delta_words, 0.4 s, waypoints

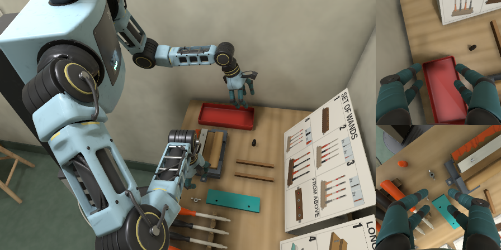R -31 739 456, 9 99 12, 71 -15 69, 35, tips 18 -26 131, 19 25 131, -19 25 131, -19 -25 131. L 183 705 795, 40 91 -9, -46 11 -88, 62, tips 19 39 131, 19 -39 131, -19 -39 131, -19 40 131. Base. Camera 837, -5 73 68, 100 7 0

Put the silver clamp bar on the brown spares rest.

R right 5 up 9 away 117 tipaway 17 cw 43 tipleft 2 open 1t500500500i500500500m500500500r500500500 L right 1 away 1 tipaway 0 open 1t500500499i500500500m500500500r500500499 B500500500
